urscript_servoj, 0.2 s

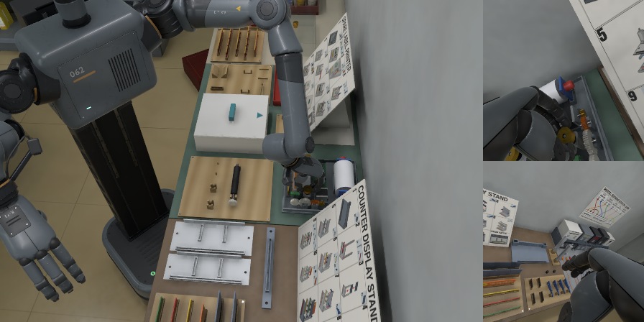R joints 34 71 0 122 69 -98 39, 538 -319 476, 0 0 -100, 100 0 0, 96, tips 17 -13 122, 29 106 123, 6 107 125, -18 107 121. L joints 89 59 -124 86 -112 55 -59, 552 330 80, -4 -5 -100, -48 -87 6, 22, tips 17 -28 123, 25 -67 125, 6 -67 125, -13 -40 66. Torso joints 733. Base. Camera 1017 -272 1125, -50 39 -77, 65 76 -5
servoj([0.5925, 1.2451, -0.0038, 2.1319, 1.2001, -1.7067, 0.6879]) # right
rq_move(0) # right
set_thumb([0.017, -0.013, 0.122]) # right
set_index([0.029, 0.106, 0.123]) # right
set_middle([0.006, 0.107, 0.125]) # right
set_ring([-0.018, 0.107, 0.121]) # right
servoj([1.5541, 1.0222, -2.1729, 1.5013, -1.9559, 0.9659, -1.0254]) # left
rq_move(197) # left
set_thumb([0.017, -0.028, 0.123]) # left
set_index([0.025, -0.067, 0.125]) # left
set_middle([0.006, -0.067, 0.125]) # left
set_ring([-0.013, -0.040, 0.066]) # left
set_torso([0.733])
set_base([0.000, 0.000, 0.0000])

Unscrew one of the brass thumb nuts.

servoj([0.5917, 1.2452, -0.0028, 2.1321, 1.2004, -1.7067, 0.6877]) # right
rq_move(244) # left
set_thumb([0.018, -0.036, 0.121]) # left
set_index([0.024, -0.058, 0.123]) # left
set_middle([0.006, -0.059, 0.123]) # left
set_ring([-0.013, -0.040, 0.063]) # left
set_base([0.000, 0.000, 0.0004])
